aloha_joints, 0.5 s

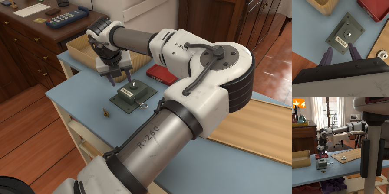R joints 11 106 -94 106 -89 76 40, 652 354 116, 23 12 -97, 81 -57 13, 50. Torso joints 576. Base. Camera 340 -130 576, 48 54 -70, 72 -70 -5
[0.190, 1.857, -1.645, 1.846, -1.560, 1.326, 0.698, 0.45, 0.576, 0.000, 0.000, 0.000]

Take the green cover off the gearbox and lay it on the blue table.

[0.213, 1.849, -1.666, 1.833, -1.668, 1.263, 1.029, 0.45, 0.576, 0.000, 0.000, 0.000]
